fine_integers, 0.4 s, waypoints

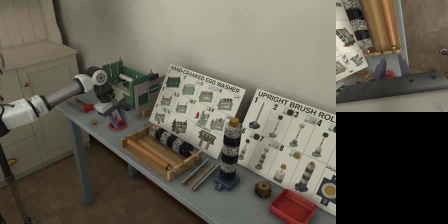R 705 -246 911, 31 1 -95, -86 -44 -28, 34. Base. Camera 572 -1267 1529, 27 83 -49, 95 -32 0
70450,-24620,91081,-24957,15610,-3834,3358,0,0,0

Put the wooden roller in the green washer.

72556,-32678,88707,-24146,15108,-2742,3358,12,-17,-1
